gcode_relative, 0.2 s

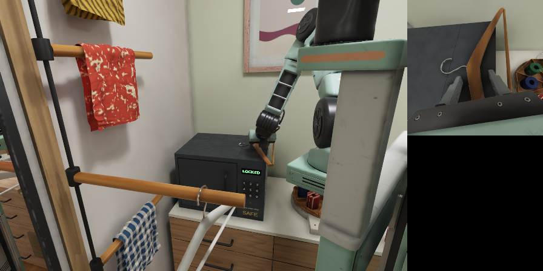R 643 -390 17, 52 -48 -71, -68 -73 0, 60. Camera 66 432 388, 73 -61 -30, -65 -76 -4

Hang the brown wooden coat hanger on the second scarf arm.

G91 G1 X-0.2 Y0.4 Z0.0 A0.0 B0.0 C0.0 S52.9
